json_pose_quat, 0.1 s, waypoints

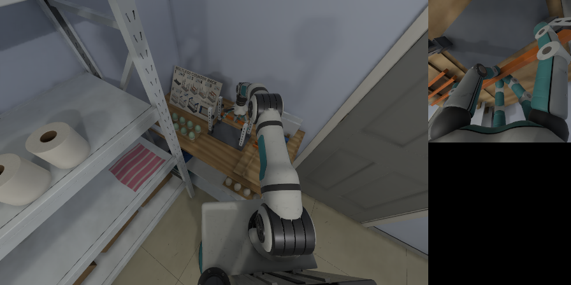R 765 -22 119, 0 3 -100, 81 -58 -2, 6, tips 0 -11 146, 89 -29 145, 6 9 146, -6 8 146, -90 -29 145. Base. Camera 16 182 952, 57 -4 -82, -6 -100 0
{"arm": {"position": [0.765, -0.022, 0.119], "rotation": [0.014, -0.889, -0.457, -0.005], "gripper": 0.006, "thumb": [0.000, -0.011, 0.146], "index": [0.089, -0.029, 0.145], "middle": [0.006, 0.009, 0.146], "ring": [-0.006, 0.008, 0.146], "little": [-0.090, -0.029, 0.145]}, "base": [0.000, 0.000, 0.000]}

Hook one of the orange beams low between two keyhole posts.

{"arm": {"position": [0.767, -0.023, 0.112], "rotation": [0.012, -0.889, -0.457, -0.005], "gripper": 0.005, "thumb": [0.000, 0.011, 0.131], "middle": [-0.005, -0.009, 0.133], "ring": [0.005, -0.010, 0.132], "little": [-0.090, -0.030, 0.145]}, "base": [0.000, -0.001, 0.000]}
